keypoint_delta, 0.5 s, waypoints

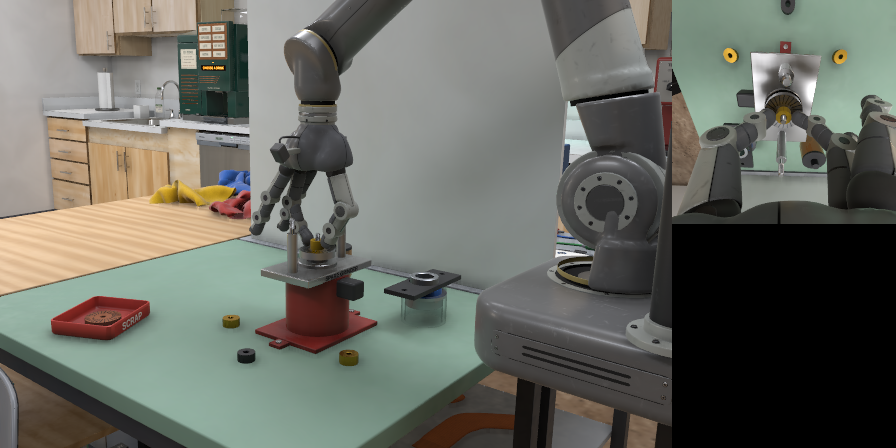R -28 253 1063, 0 100 0, -78 0 63, 21, tips 0 -24 176, 30 106 171, 0 20 178, -30 101 174. Camera 415, 0 22 98, 100 -1 0

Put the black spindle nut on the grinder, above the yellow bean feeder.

R500500500508500493491500507t500495500i500516488m500506500r500517489
